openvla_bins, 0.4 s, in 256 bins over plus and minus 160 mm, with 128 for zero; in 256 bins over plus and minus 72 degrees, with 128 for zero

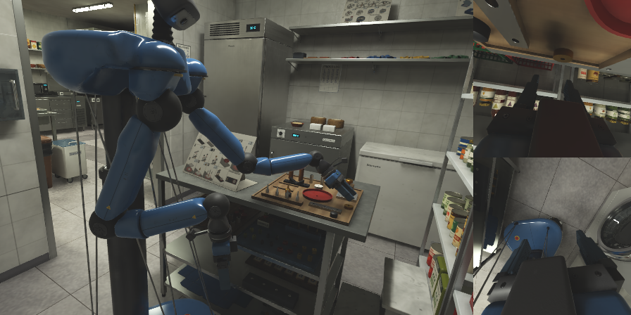R -35 351 820, 10 96 26, 5 25 -97, 94. L 505 168 1192, 64 72 -24, 53 -20 82, 52. Base. Camera 1383, 5 -96 -26

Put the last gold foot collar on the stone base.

128 128 128 128 128 128 255 127 138 131 128 128 128 141 128 128 128
